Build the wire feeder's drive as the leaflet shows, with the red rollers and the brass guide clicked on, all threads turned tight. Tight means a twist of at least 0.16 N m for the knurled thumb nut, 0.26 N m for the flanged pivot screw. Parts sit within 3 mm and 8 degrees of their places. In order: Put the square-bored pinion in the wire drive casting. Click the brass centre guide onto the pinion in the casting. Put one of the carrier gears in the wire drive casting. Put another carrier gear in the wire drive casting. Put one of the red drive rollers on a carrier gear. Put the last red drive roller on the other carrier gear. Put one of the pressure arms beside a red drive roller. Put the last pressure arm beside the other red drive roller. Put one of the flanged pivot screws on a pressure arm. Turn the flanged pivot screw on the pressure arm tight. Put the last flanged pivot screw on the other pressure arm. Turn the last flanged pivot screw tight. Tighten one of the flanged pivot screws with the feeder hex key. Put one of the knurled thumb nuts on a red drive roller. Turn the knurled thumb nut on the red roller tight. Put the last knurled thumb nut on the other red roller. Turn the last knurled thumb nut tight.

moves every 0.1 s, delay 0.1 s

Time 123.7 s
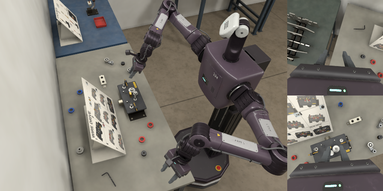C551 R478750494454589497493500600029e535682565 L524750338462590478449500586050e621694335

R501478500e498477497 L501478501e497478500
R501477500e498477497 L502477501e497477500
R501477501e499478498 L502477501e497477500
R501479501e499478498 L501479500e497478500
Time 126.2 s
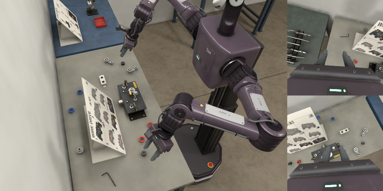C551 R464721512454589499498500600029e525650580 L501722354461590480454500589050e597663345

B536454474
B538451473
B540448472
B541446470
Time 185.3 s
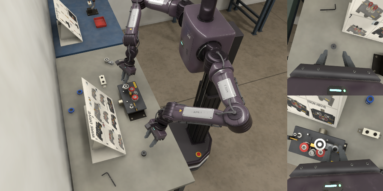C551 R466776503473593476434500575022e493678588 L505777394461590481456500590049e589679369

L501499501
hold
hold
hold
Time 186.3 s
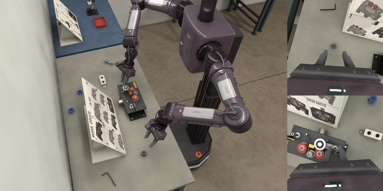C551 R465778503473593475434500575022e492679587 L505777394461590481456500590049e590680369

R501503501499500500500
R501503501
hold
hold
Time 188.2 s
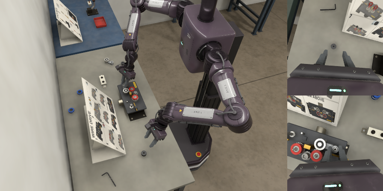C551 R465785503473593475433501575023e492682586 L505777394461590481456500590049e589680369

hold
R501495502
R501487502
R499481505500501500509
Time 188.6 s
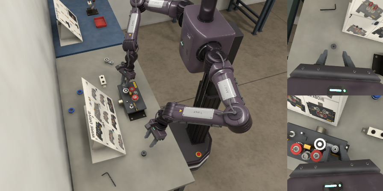C551 R465784503473593475433501575031e492682586 L505777394461590481456500590049e590680369

R496481514
R491486526500501500500
R486494538499502501500
R483499546499503501500e520495531
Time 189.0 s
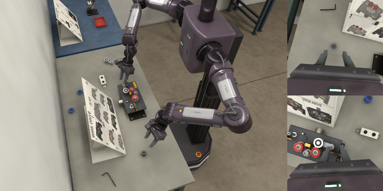C551 R463777509473593475435501576040e495678592 L505777394461590481456500590049e590680369

R482500548e520494527
R482500546500502501500
R483500546500503501500
R483500546499503501500
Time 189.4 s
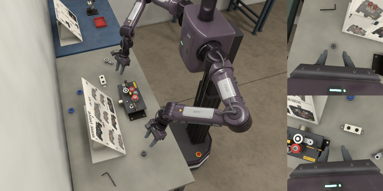C551 R454777529471592476437501578040e505677605 L505777394461590481456500590049e589679369

R483503546499503501500
R484508545500503501500
R484514544500502501500
R484518542499502501500
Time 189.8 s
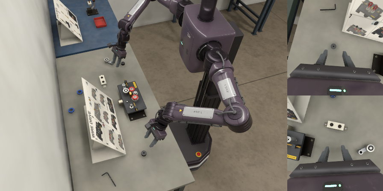C551 R447779550468592476441500581040e514678614 L506777394461590481456500590049e589679369

R484520541499503501500e503503502
R485519540500503502500e499503499
R487517536
R491516528500501501500
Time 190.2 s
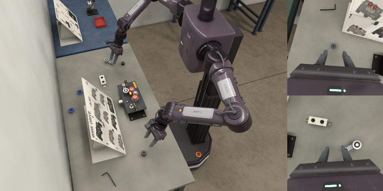C551 R439787568466591476444500583040e516680615 L505777394461590481456500590049e589679369

R495513516
R498508507500501500500e499509498
R500503502e500506499
hold
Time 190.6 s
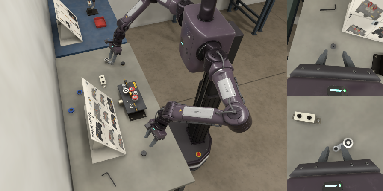C551 R436793577465591476445500583040e516683614 L505777394461590481456500590049e589679369

hold
hold
hold
hold
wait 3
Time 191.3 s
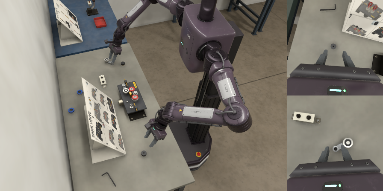C551 R436794577465591477445500584040e516683614 L505777394461590481456500590049e589679369

R501507500
R500514500500500501500
R500515500
R500512500500501500460
R501507500
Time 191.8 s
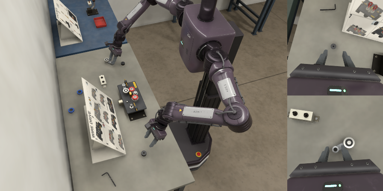C551 R436799577465591477445500584040e514685613 L505777394461590481456500590049e589679369

hold
hold
hold
hold
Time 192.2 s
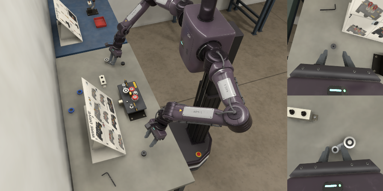C551 R436801577465591477446500584031e513686612 L505777394461590481456500590049e589679369

hold
hold
hold
R502492497
R504483492500501501500
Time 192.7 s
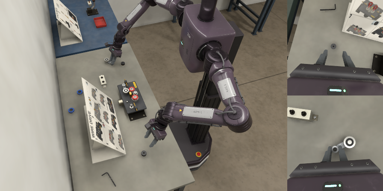C551 R436800577465591477446500584022e513686612 L505777394461590481456500590049e589679369

R508478479500503501500
R514478466501505500500
R517478457501507500500
R518479455500507499500
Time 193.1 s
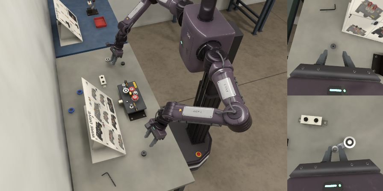C551 R440792566463591480451499587022e516683614 L505777395461590481456500590049e589679369

R517479454500507499500e488494492
R517479455500507500500e484494487
R518479456500507500500
R519479455500507499500
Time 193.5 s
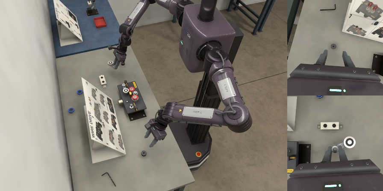C551 R447783545462591484461500592022e512681611 L505777394461590481456500590049e589679369

R518480454501507499500
R518483454501507500500
R519488453500507500500
R519492452500508500500e470503455
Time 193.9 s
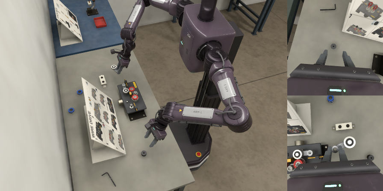C551 R455775525461592489471499596022e502681601 L505777394461590481456500590049e589679369

R520496452500508500500e471503449
R519498452500507500500e475504446
R520499452500507501500
R520499452500508501500
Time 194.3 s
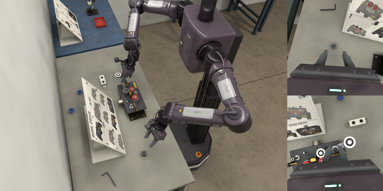C551 R463774503460592494482499598022e490682580 L505777394461590481456500590049e589680369

R520499453500508500500e490497435
R520499453500508501500e494481429
R519498453500508501500e502478428
R519499454500507501500e510481431
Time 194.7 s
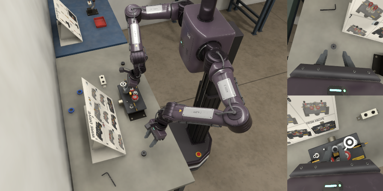C551 R472774481459591499495499600022e485680551 L505777394461590481456500590049e589679369

R518500457500506501500e516485437
R516501464500506501500e518494450
R510506479e512504470
R505511492
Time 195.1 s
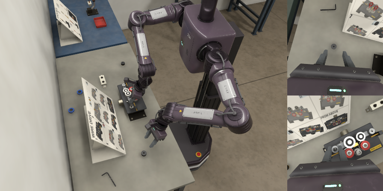C551 R479775463458591503505499600022e491674524 L506777394461590481456500590049e589679369

R501507499499500500500
R500501502
hold
hold
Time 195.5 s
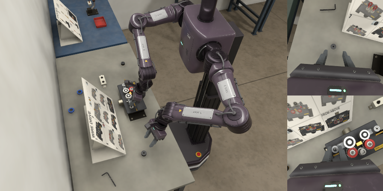C551 R479778462458591503505499600022e492677521 L505777394461590481456500590049e589680369

hold
hold
hold
hold
hold
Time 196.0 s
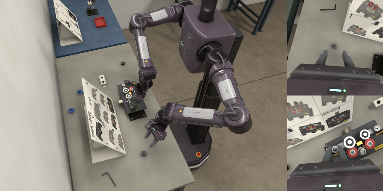C551 R479777461458591503505499600022e492677521 L506777394461590481456500590049e589680369

hold
R501499502
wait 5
R501500502500501500500
R501501502
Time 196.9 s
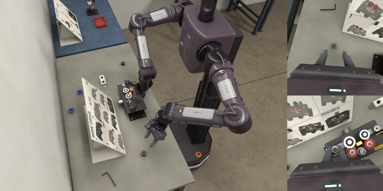C551 R479778462458591503505499600022e492677521 L505777394461590481456500590049e589680369

R501502502
R501502501
R501502501
hold
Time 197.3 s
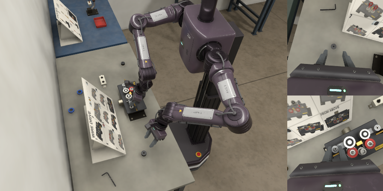C551 R479779462458591503506499600022e492677521 L505777394461590481456500590049e589680369

R501503501
hold
hold
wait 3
R502502501
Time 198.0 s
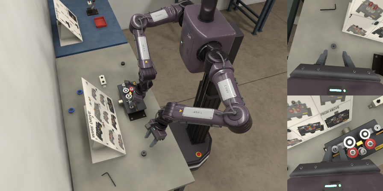C551 R479779462458591503506499600022e492678521 L506777394461590481456500590049e589680369

hold
R503502501
hold
R504502501
hold
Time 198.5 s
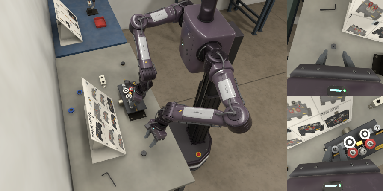C551 R479779462458591503506499600022e492678521 L505777394461590481456500590049e589680369

hold
hold
hold
hold
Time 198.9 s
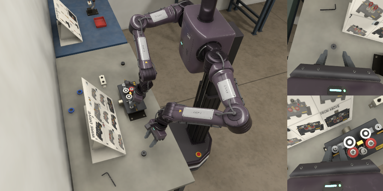C551 R479779462458591503506499600022e492678521 L505777394461590481456500590049e589680369

R502502501
R502505501
R501507501
R501507501
R501507502
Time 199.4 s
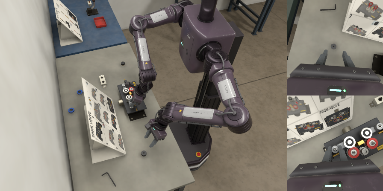C551 R479782462458591503506499600022e492679520 L505777394461590481456500590049e589680369

R500506502
R500503502
hold
hold
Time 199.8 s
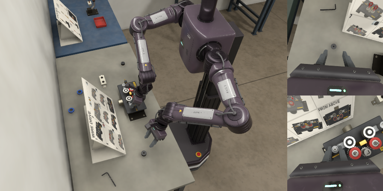C551 R479784462459591503505499600022e493681520 L506777394461590481456500590049e589680369

hold
hold
R500500502
R500500502500500500500
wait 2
R500500502500500500510
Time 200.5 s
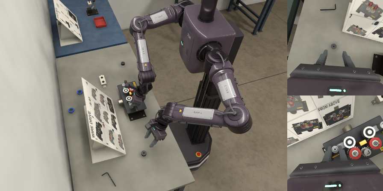C551 R479784462459591503505500600022e492681521 L506777394461590481456500590049e589680369

R500500502500500500509
hold
hold
R501494501
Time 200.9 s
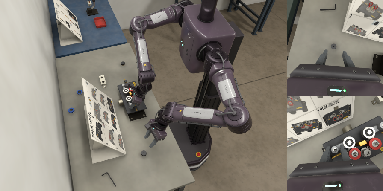C551 R479785462459591503506499600031e492681521 L505777394461590481456500590049e589680369

R501485500
R497480506500498499495
R489482516501495497500
R479489527503492495500
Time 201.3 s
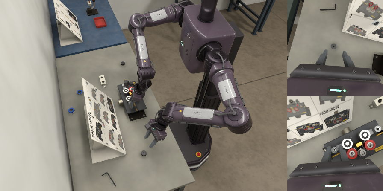C551 R477779464460592502503499600026e491678523 L506777394461590481456500590049e589680369

R472496535504489494500
R469499540504487493500e490487538
R469499541504486492500e493488538
R469499541504486492500e496489535
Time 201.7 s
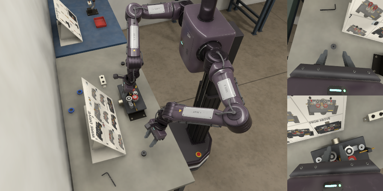C551 R464777479469595502485494599026e486672539 L505777394461590481456500590049e589679369

R469499541504486492500
R468499540503486493500
R469503540502486493500
R469508539502486493500
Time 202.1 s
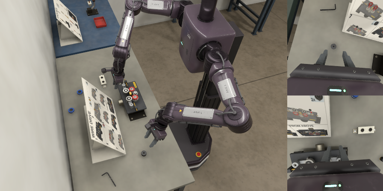C551 R450777497480598501463491593026e485668553 L505777394461590481456500590049e589679369

R470515538501486493500e499517512
R472521537501487493500e499526508
R472522537501487493500e499530503
R473520535500487494500e499529497
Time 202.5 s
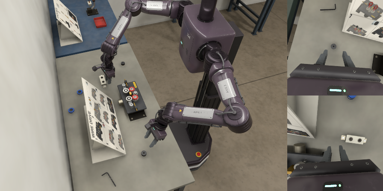C551 R436785513491600500444495583026e485673560 L505777394461590481456500590049e589680369

R475520534500488494500e500530488
R481518526501490496500
R490514515501494498500
R496508507500497499500
